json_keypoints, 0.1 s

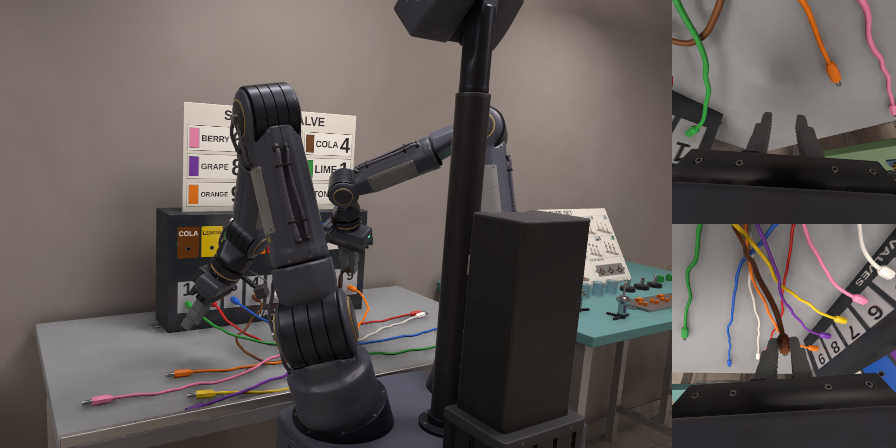R 450 -105 181, 33 -33 -88, 87 48 14, 14. L 443 280 94, 37 37 -85, -71 70 0, 29. Base. Camera -673 622 475, 85 -51 -14, -51 -86 5
{"right": {"points": [410.5, -64.9, 286.7, 435.3, -113.2, 178.3, 465.2, -96.7, 183.3]}, "left": {"points": [398.9, 234.7, 195.9, 425.6, 297.0, 93.9, 460.7, 262.1, 93.8]}, "base": [0.0, 0.0, 0.000]}

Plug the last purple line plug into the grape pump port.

{"right": {"points": [419.8, -26.3, 304.7, 460.7, -62.3, 197.2, 476.2, -50.2, 200.9]}, "left": {"points": [376.2, 237.0, 192.3, 392.2, 302.8, 90.2, 432.6, 274.3, 90.1]}, "base": [0.2, 0.0, -0.001]}
